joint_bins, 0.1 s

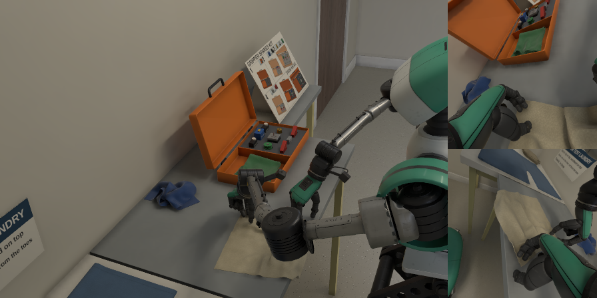R joints 74 62 -96 125 57 -46 19, 381 -109 817, -7 -8 -99, 60 79 -10, 26, tips 15 26 124, 24 67 125, 6 68 125, -10 40 66, -21 39 59. L joints 77 18 -88 75 66 -51 16, 555 -45 822, -8 7 -99, -70 71 10, 26, tips 15 -26 125, 23 -67 126, 6 -67 125, -10 -40 66, -21 -39 60. Torso joints 260. Base. Camera 19 1115 1838, 40 -76 -51, -90 -43 -6

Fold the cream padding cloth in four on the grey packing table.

128 128 128 128 128 128 128 73 128 128 128 128 128 128 128 128 128 128 128 128 128 128 128 128 125 129 124 130 127 126 68 128 128 128 128 128 128 128 128 128 128 128 128 128 128 128 128 128 128 128
